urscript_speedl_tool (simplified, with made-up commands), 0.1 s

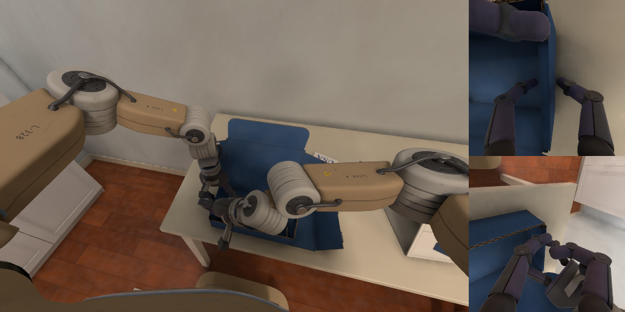R -66 495 221, -51 78 36, -79 -59 17, 0, tips 0 1 147, 0 12 108. L -49 556 287, 14 97 -17, -96 18 21, 31, tips 0 24 146, 0 -23 146. Base. Camera 1371, 0 75 67, 100 0 0

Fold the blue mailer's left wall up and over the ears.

right: speedl(in_tool([-0.006, 0.060, -0.036, 0.00, 0.00, 0.00]), a=5)
right: rq_move(193)
right: set_thumb([0.000, -0.020, 0.003])
right: set_index([0.000, 0.000, 0.000])
left: speedl(in_tool([-0.001, 0.003, 0.000, 0.00, 0.00, 0.00]), a=5)
left: rq_move(192)
left: set_thumb([0.000, 0.000, 0.000])
left: set_index([0.000, 0.000, 0.000])
set_base([0.000, 0.000, 0.00])
